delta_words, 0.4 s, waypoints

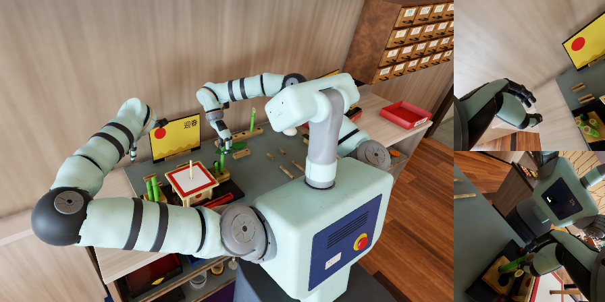R 18 624 797, -4 100 -2, 54 0 -84, 7, tips 13 29 104, 21 48 105, 5 48 105. L -265 529 632, 0 100 0, 79 0 -61, 22, tips 13 -22 105, 20 -57 105, 5 -57 105. Base. Camera 1584, 3 62 78, 100 -5 0

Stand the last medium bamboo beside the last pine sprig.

R left 1 down 11 tipaway 0 close 7t499511497i499496499m500495498 L right 0 tipaway 0 close 1t500500500i500500500m500500500 B500500500
